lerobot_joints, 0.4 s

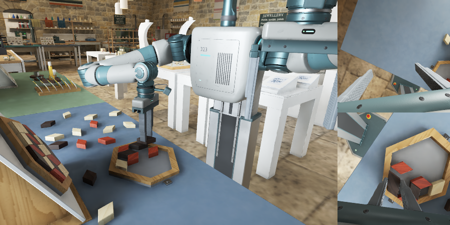R joints 71 36 -81 138 -102 100 -8, 396 -129 69, 0 -1 -100, 95 31 -1, 38. L joints 107 63 -83 112 -74 108 -105, 507 381 315, 0 0 -100, 40 -92 0, 128. Torso joints 730. Base. Camera 956 476 458, -71 -62 -33, -66 75 2
{"right_j1.pos": 70.6, "right_j2.pos": 35.5, "right_j3.pos": -80.9, "right_j4.pos": 137.8, "right_j5.pos": -102.4, "right_j6.pos": 100.3, "right_j7.pos": -8.0, "right_grip.pos": 29, "left_j1.pos": 107.5, "left_j2.pos": 63.5, "left_j3.pos": -83.1, "left_j4.pos": 111.9, "left_j5.pos": -73.9, "left_j6.pos": 107.6, "left_j7.pos": -105.0, "left_grip.pos": 100, "t1.pos": 730.3, "forward.pos": 0.0, "left.pos": 0.0, "turn_left.pos": 0.0}

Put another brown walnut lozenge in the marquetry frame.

{"right_j1.pos": 69.9, "right_j2.pos": 34.2, "right_j3.pos": -81.2, "right_j4.pos": 137.1, "right_j5.pos": -103.6, "right_j6.pos": 99.9, "right_j7.pos": -7.9, "right_grip.pos": 27, "left_j1.pos": 107.4, "left_j2.pos": 63.5, "left_j3.pos": -83.1, "left_j4.pos": 111.8, "left_j5.pos": -73.9, "left_j6.pos": 107.6, "left_j7.pos": -105.1, "left_grip.pos": 100, "t1.pos": 730.3, "forward.pos": 0.0, "left.pos": 0.0, "turn_left.pos": 0.0}
